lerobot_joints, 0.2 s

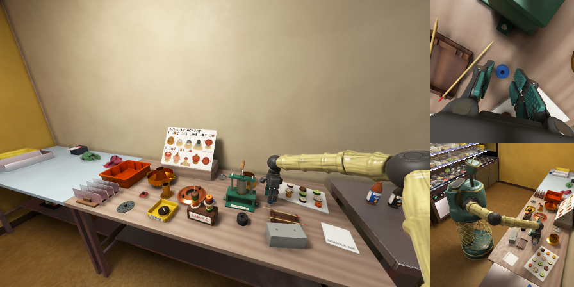R joints 117 44 43 82 -67 -67 -58, 850 -412 853, 0 -1 -100, 99 -12 1, 42. Torso joints 560. Base. Camera 144 -9 1451, 94 -8 -32, -8 -100 0
{"j1.pos": 116.8, "j2.pos": 44.4, "j3.pos": 43.0, "j4.pos": 82.3, "j5.pos": -66.7, "j6.pos": -67.1, "j7.pos": -57.5, "grip.pos": 38, "t1.pos": 559.8, "forward.pos": 0.0, "left.pos": 0.0, "turn_left.pos": 0.0}

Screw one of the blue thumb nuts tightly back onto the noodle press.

{"j1.pos": 116.6, "j2.pos": 44.2, "j3.pos": 43.0, "j4.pos": 82.0, "j5.pos": -66.4, "j6.pos": -67.3, "j7.pos": -58.1, "grip.pos": 38, "t1.pos": 559.7, "forward.pos": 0.0, "left.pos": 0.0, "turn_left.pos": 0.0}
